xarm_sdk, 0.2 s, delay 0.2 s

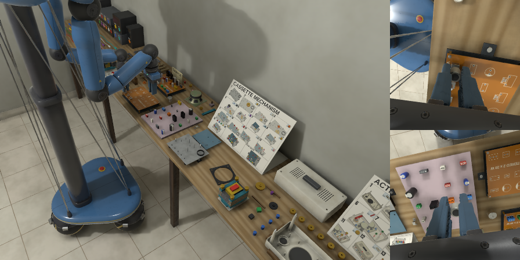R 363 -167 182, 0 0 -100, 0 100 0, 17. L 326 126 44, 0 0 -100, 100 1 0, 16. Base. Camera -253 -1360 1068, 46 60 -65, 82 -58 4
right.set_servo_cartesian([363.0, -166.8, 181.5, 179.8, 0.2, -179.9])
right.set_gripper_position(151)
left.set_servo_cartesian([326.3, 126.0, 44.0, -179.9, 0.1, 90.6])
left.set_gripper_position(149)
base.move(0.0, 0.0, 0.0)

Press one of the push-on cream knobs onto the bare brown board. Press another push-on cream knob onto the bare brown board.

right.set_servo_cartesian([363.4, -166.8, 181.2, 179.8, 0.2, -179.9])
right.set_gripper_position(0)
left.set_servo_cartesian([326.3, 126.0, 40.8, -179.9, 0.1, 90.6])
left.set_gripper_position(0)
